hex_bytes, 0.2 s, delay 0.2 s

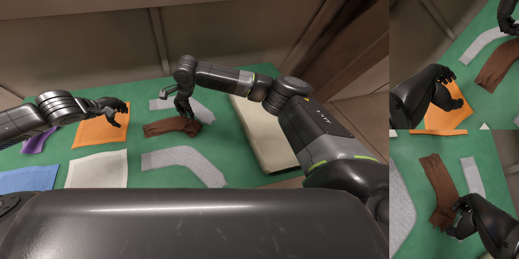R -29 492 342, 37 86 -36, -62 52 59, 45, tips 15 17 124, 21 77 125, 4 77 126, -13 77 121, -28 79 109. L -307 455 306, 0 100 0, -10 0 -100, 55, tips 15 -12 124, 21 -82 125, 4 -82 125, -13 -82 122, -28 -85 110. Base. Head 0 60. Camera 1406, 0 88 48, 100 0 0

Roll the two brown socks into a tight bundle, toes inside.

7F978484C6947DE7BF8598008008008008008008008008008008008008008008008048027FE8008008006C7800800800800800800800800800800800800800800800800800800800800
